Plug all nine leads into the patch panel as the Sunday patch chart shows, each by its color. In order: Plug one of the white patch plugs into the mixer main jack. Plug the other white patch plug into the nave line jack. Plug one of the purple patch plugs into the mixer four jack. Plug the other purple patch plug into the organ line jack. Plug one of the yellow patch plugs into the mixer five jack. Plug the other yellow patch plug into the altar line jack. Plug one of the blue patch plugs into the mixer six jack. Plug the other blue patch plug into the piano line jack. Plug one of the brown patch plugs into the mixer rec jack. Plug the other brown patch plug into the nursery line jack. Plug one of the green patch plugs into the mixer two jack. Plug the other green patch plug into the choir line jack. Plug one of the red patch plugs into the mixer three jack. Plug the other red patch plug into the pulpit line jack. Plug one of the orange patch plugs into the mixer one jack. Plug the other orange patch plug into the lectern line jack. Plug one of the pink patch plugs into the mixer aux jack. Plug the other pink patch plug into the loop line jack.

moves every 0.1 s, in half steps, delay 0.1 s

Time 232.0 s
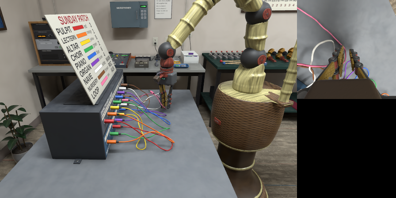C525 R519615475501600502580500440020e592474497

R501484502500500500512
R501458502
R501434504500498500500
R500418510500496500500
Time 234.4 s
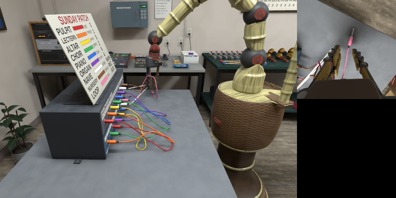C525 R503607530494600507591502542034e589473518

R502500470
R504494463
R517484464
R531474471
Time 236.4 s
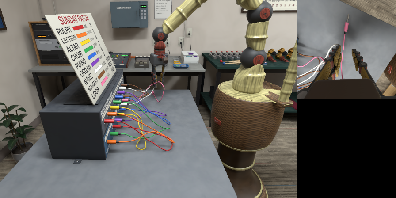C525 R511601519497600508592500539032e597469513

R503480500500488500494
R506462498500474500500
R508448497498466501500
R509448495500464500500
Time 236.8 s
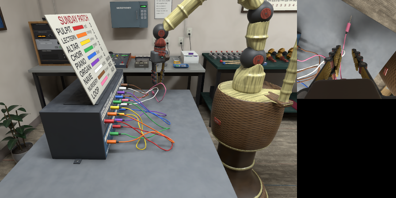C525 R511595519495600507585500553032e601467513

R506454495500468500500
R503462495500472500500
R503476498
R503490500500494500500
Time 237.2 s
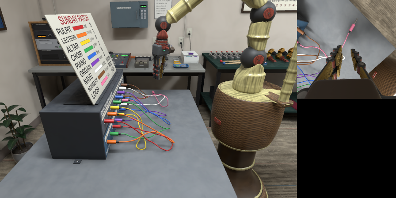C525 R512587518494600507574500568026e606464513

hold
hold
R501496502
hold
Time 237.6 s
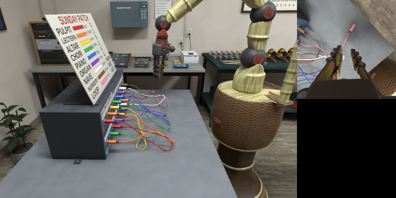C525 R512587518494600507573500568026e606464513

hold
R497512512500514500506
R493530526500528500500
R487548538500542500500
R483558546500552500500
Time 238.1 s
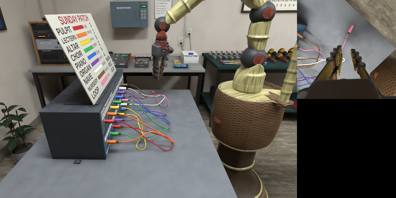C525 R511592522495600507582500558026e601467514

R482560552500554500500
R484558548500552500500
R488544540501544502500
R494530528501532502500
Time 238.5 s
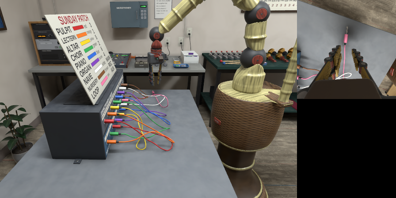C525 R507605532499600508597499523032e590473518

R495512514501516502500
hold
hold
R504498499
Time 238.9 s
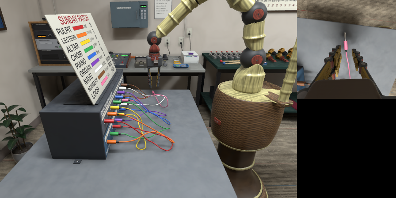C525 R505608535499600508599500513032e588474519

R504502499
R502516499
R500534497501498502500
R500546497503496500500
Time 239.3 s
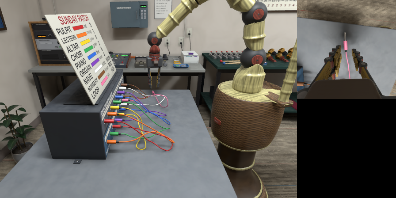C525 R505611535499600509599500513032e586476519

R502546499
R502536499
R503526500
R502512499
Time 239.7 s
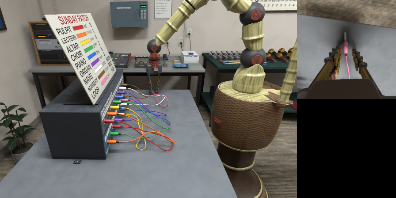C525 R505620534499600510599499514032e582480520

hold
R504500499
R504500499500500500468
hold
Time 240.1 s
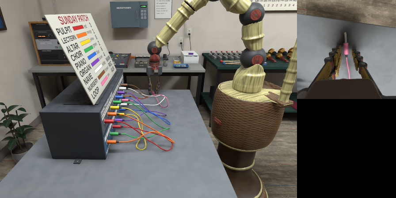C525 R505621534498600510599500514032e582480520

R503502498
hold
hold
hold
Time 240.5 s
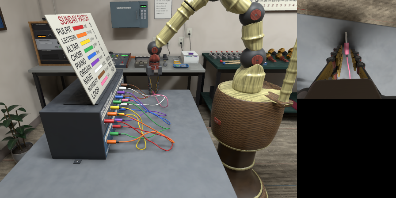C525 R505621534498600509599501514016e582480520

hold
hold
hold
hold
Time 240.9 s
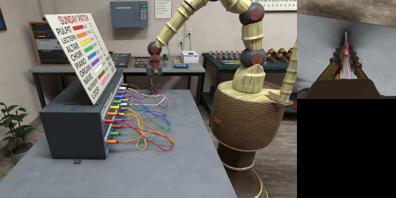C525 R505622534498600509599501514012e581480520

hold
hold
R503472498499496498500
R500444490499488498500
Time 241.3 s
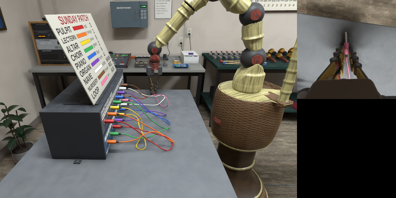C525 R505620534499600509599500515012e582479520

R489424470500466500500
R483426450500444500500
R479430438500432500500
R478432436500428500500
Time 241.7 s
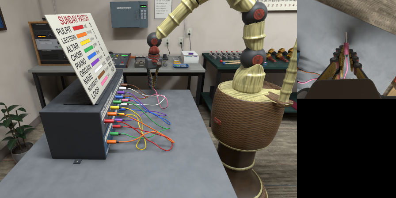C525 R502605525495600509587500549012e589473515

R477432439499428498500
R477432439497428500500
R475432439497428500500
R476434440498428501500
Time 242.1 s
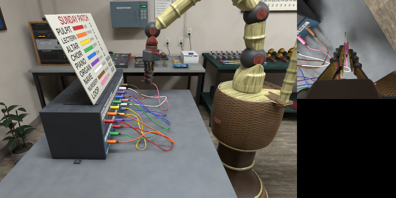C525 R497592512492600505550499586012e593470511

R470438439500430500500
R463450443499434498500
R449482461499452498500
R442516482497472500500
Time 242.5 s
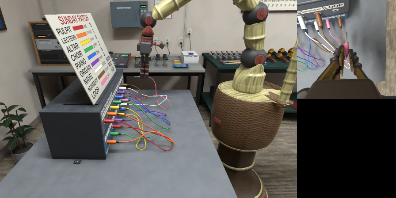C525 R489582500492600502507499600012e589470508

R446532496498488501500
R460530504
R480516503
hold
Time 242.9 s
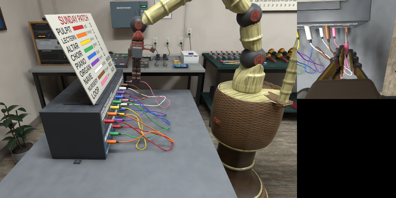C525 R479589500492600501502500600012e581476508

hold
hold
hold
R491498502
